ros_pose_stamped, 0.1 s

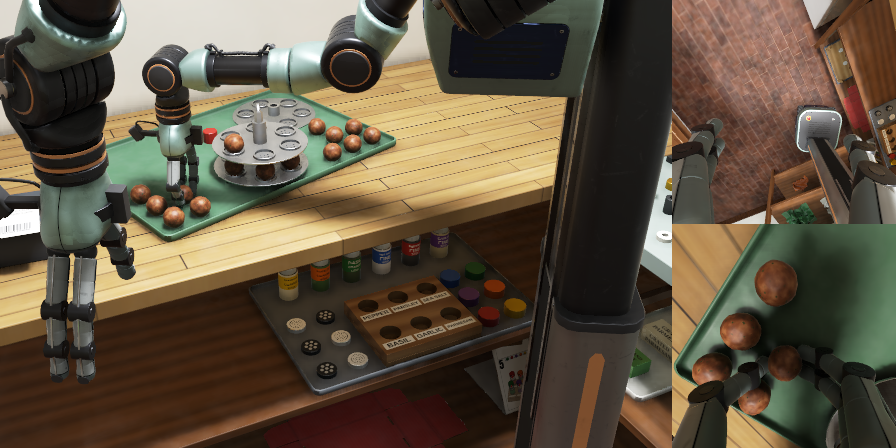R 544 -320 886, 0 0 -100, 0 -100 0, 28, tips 0 -23 145, 12 22 147, -12 22 146. L 419 367 1152, 0 0 -100, 0 -100 0, 126, tips 0 75 145, 12 -74 147, -12 -74 147. Base. Camera 143 951 1620, 8 -85 -52, -100 -9 -1
right_pose: {position: {x: 0.5443, y: -0.3197, z: 0.8863}, orientation: {x: 1.000, y: 0.000, z: 0.000, w: 0.001}}
right_gripper: {position: 0.0277}
right_thumb: {thumb_x: 0.0000, thumb_y: -0.0229, thumb_z: 0.1450}
right_index: {index_x: 0.0115, index_y: 0.0221, index_z: 0.1467}
right_middle: {middle_x: -0.0115, middle_y: 0.0217, middle_z: 0.1464}
left_pose: {position: {x: 0.4189, y: 0.3666, z: 1.1525}, orientation: {x: 1.000, y: 0.000, z: -0.001, w: 0.001}}
left_gripper: {position: 0.1261}
left_thumb: {thumb_x: 0.0000, thumb_y: 0.0751, thumb_z: 0.1454}
left_index: {index_x: 0.0115, index_y: -0.0741, index_z: 0.1465}
left_middle: {middle_x: -0.0115, middle_y: -0.0741, middle_z: 0.1465}
base: {forward: 0.0000, left: 0.0000, turn_left: 0.000}

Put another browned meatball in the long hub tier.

right_pose: {position: {x: 0.5454, y: -0.3226, z: 0.8924}, orientation: {x: 1.000, y: -0.002, z: -0.001, w: 0.001}}
right_gripper: {position: 0.0125}
right_thumb: {thumb_x: 0.0000, thumb_y: -0.0133, thumb_z: 0.1425}
right_index: {index_x: 0.0115, index_y: 0.0134, index_z: 0.1450}
right_middle: {middle_x: -0.0115, middle_y: 0.0142, middle_z: 0.1446}
left_pose: {position: {x: 0.4188, y: 0.3664, z: 1.1526}, orientation: {x: 1.000, y: 0.000, z: 0.000, w: 0.001}}
